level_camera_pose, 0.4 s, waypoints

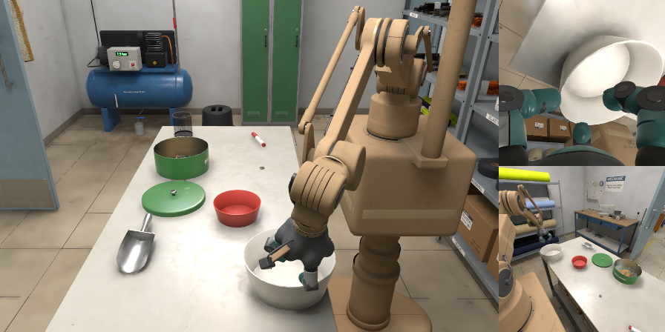R 98 526 622, -6 95 30, -17 -30 94, 49, tips 0 -35 110, 31 18 110, -30 17 110. Camera 663, 0 45 89, 100 0 0
R525631405494595530483470594049t500500500i500500500m500500500

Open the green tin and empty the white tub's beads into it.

R515615418499600508482492598049i499500500
